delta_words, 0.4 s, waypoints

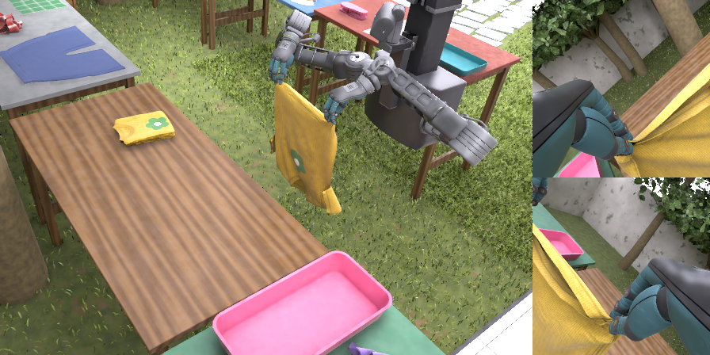R 105 888 1635, -13 96 -25, -44 -28 -85, 0, tips 15 37 125, 21 51 126, 4 52 127, -12 47 121. L 265 889 1408, -26 96 -9, 91 27 31, 0, tips 16 -40 125, 21 -51 126, 9 -53 126, -12 -47 122. Base. Camera 1335, 4 63 77, 100 -6 0

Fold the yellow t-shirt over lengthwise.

R right 1 away 1 tipaway 0t506546474i497472485m502484491r500501501 L right 1 away 1 tipaway 0t506455472i497528485m496514492r500499500 B500500500
